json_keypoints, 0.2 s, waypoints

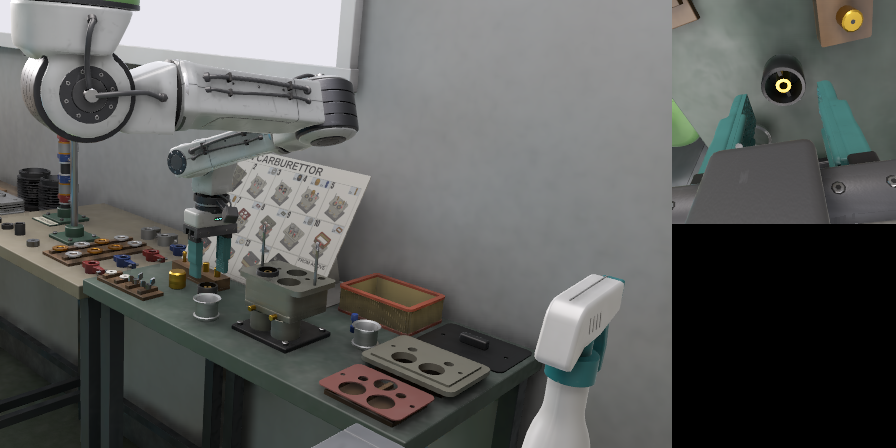R 743 243 867, 0 0 -100, 100 -8 0, 52. Base. Camera -104 -782 1306, 75 62 -24, 65 -75 8
{"arm": {"points": [743.2, 243.2, 987.2, 706.9, 245.7, 867.3, 779.1, 239.6, 867.1]}, "base": [0.0, 0.0, 0.000]}

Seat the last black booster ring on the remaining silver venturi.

{"arm": {"points": [742.9, 242.5, 980.4, 706.6, 245.3, 860.5, 778.8, 239.1, 860.4]}}
